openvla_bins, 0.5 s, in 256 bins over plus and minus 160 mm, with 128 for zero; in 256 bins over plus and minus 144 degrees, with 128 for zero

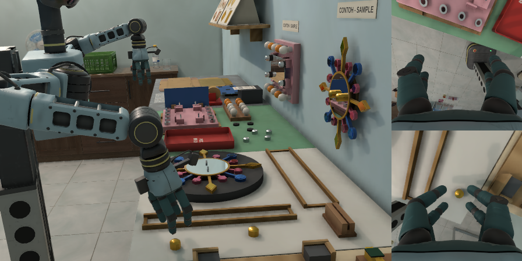R -46 189 833, 24 89 38, 47 24 -85, 35, tips 19 -25 131, 19 26 131, -19 26 131, -19 -26 131. L -232 -219 1656, 4 96 29, 34 26 -91, 112, tips 19 66 131, 19 -66 131, -19 -66 131, -19 66 131. Base. Camera 488, -4 -96 -29

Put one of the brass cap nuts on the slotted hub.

134 135 134 128 117 125 81 128 128 128 128 128 128 128 128 128 128 128 128 128 128 128 128 128 128 255 128 128 128 128 128 128 128 128 128 128 128 128 128 128 128
